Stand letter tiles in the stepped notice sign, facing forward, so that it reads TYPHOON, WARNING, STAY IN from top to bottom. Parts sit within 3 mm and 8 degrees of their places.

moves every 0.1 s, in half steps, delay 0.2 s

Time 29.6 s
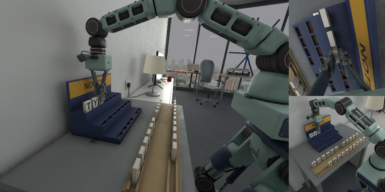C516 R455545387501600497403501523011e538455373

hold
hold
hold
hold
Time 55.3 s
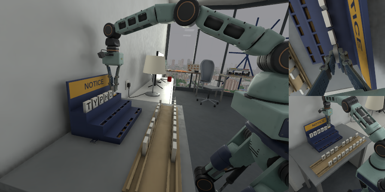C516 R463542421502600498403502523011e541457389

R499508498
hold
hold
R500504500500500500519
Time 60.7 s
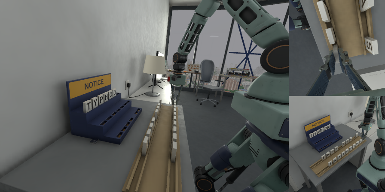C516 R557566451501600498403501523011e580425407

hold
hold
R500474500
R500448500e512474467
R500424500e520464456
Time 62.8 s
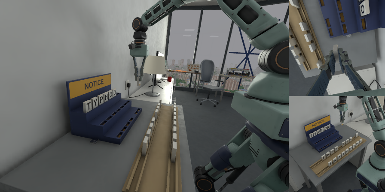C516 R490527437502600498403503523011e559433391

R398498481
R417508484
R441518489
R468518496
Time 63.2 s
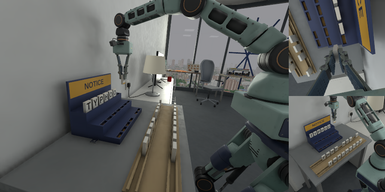C516 R469527433502600498403503523011e545453394

R487514501
R498508501501500502500
hold
hold
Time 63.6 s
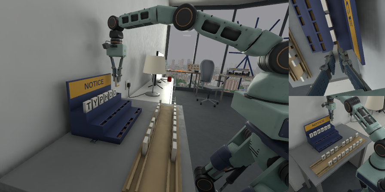C516 R465530432501600498403502523011e543459395

hold
R501520502
R501538502
R501550502
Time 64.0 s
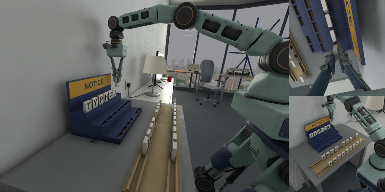C516 R465531432501600498403502523011e543458395

R501548502
R500540500
R500530500
R500522500
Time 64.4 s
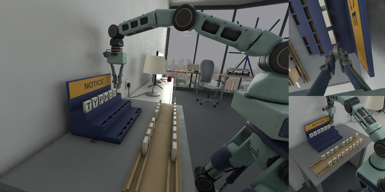C516 R465541432501600498403502523011e542460395

R500516500
R500508500
hold
hold
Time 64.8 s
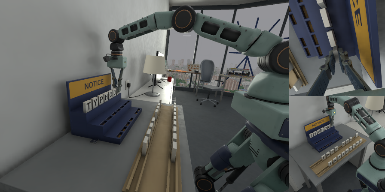C516 R465545432501600498403502523011e542461395

R500502500500500500519
hold
hold
hold
hold
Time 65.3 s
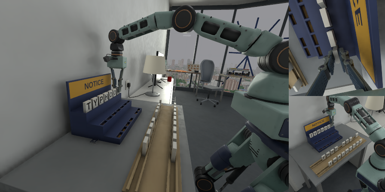C516 R465545432501600498403501523027e542461395

hold
R500486500
R500464500
R506444493
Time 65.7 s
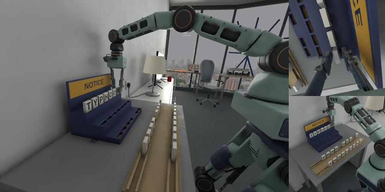C516 R465544432501600498403502523030e542461395

R518436481
R536446463
R557468440e542398447
R570492426
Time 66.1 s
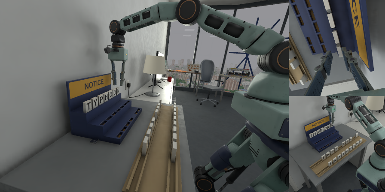C516 R469532428501600498403501523030e546449391

R572510425
R575522426
R574530424
R570534426
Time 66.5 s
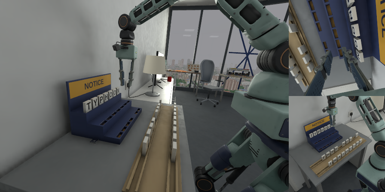C516 R485533412500600499403501523030e558429379

R570540426
R569540428
R567542429
R566546432
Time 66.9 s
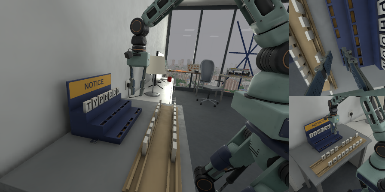C516 R500541396501600499403501523030e567420372

R565550433
R555550441
R540542456e498500481
R526532474e493504488
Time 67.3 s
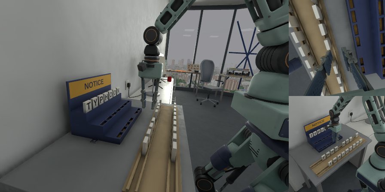C516 R514552382501600499403501523030e570417367

R512522488e489506496
R504514498e492506501
Re496504502
hold
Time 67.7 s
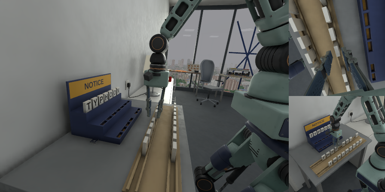C516 R517557378501600499403502523030e569418365

hold
R498514501
R498528501
R498534501
R500530500
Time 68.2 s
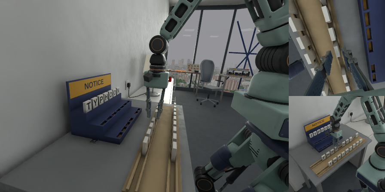C516 R517560378501600499403502523030e566420366

R500524500
R500516500
R500508500
hold
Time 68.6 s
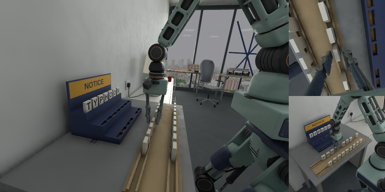C516 R517566378502600498403502523030e563423367

hold
R500500500500498500470
hold
hold
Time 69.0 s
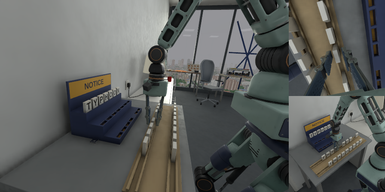C516 R517566378501600498403502522028e563423367

hold
hold
hold
hold
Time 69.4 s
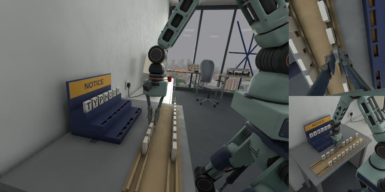C516 R517566378501600498402502522011e563423367

hold
R500478500
R500452500
R500430500
R497420499
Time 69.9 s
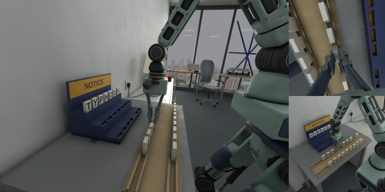C516 R517561378501600499402502522011e566420366

R482430495
R462446488
R437462480
R417468470
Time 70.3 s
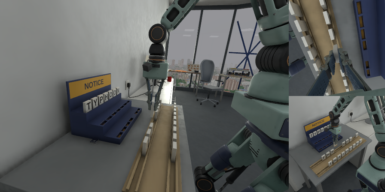C516 R513546377501600499402502522011e574415365

R408474468e456528480
R408478468
R405480467
R405484467499502503500
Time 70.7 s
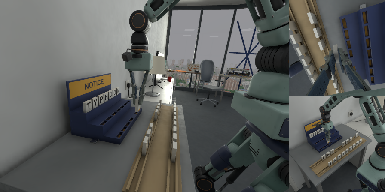C516 R494540371502600499402503522011e565421361

R408488468
R410494469
R429504476
R449510483
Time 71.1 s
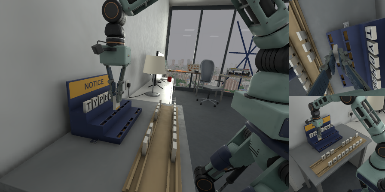C516 R474537364502600498403503523011e553432359

R472512490
R489512496501500502500
hold
hold
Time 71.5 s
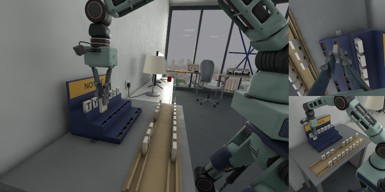C516 R467539361501600498403502523011e548438358

R501500502
hold
R500504500
R500518500
